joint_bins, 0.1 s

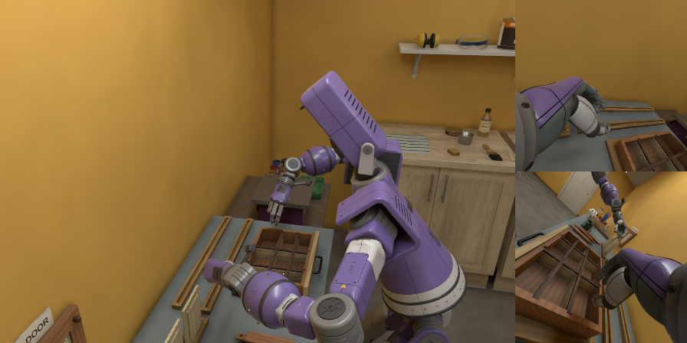R joints 27 79 -17 113 126 -51 -84, 391 -242 132, 21 28 -94, 8 95 30, 28, tips 15 25 124, 23 68 125, 6 68 125, -10 40 66. L joints 73 81 -65 121 -81 18 -138, 465 169 207, 0 -82 -58, -100 0 0, 28, tips 15 -25 124, 24 -69 126, 6 -68 125, -10 -40 66. Torso joints 443. Base. Camera 122 1157 1005, 21 -88 -42, -97 -23 -1

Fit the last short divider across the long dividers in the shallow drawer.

110 138 135 121 160 129 103 75 128 128 128 128 128 128 128 128 128 128 128 128 127 128 128 127 129 128 126 76 128 128 128 128 128 128 128 128 128 128 128 128 129 128 128 128
